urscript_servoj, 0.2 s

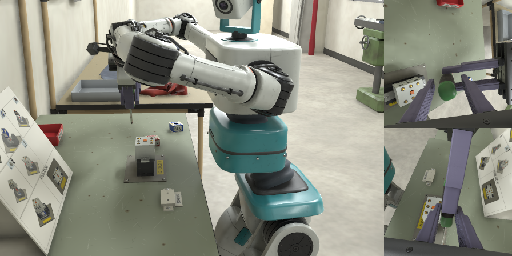R joints 125 67 -114 122 -43 56 -47, 370 -113 200, 1 71 -71, 100 -1 0, 31. L joints 110 29 -92 111 117 -50 -101, 370 -94 219, -1 -66 -75, -1 -75 66, 58. Torso joints 319. Base. Camera 332 1204 538, -11 -94 -31, -99 11 1
servoj([2.1775, 1.1706, -1.9886, 2.1232, -0.7588, 0.9824, -0.8189]) # right
rq_move(193) # right
servoj([1.9220, 0.4976, -1.5977, 1.9359, 2.0403, -0.8803, -1.7629]) # left
rq_move(140) # left
set_torso([0.319])
set_base([0.000, 0.000, 0.0000])

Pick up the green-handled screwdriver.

rq_move(255) # right
servoj([1.9180, 0.5014, -1.5959, 1.9355, 2.0421, -0.8793, -1.7664]) # left
set_base([0.000, 0.000, -0.0004])
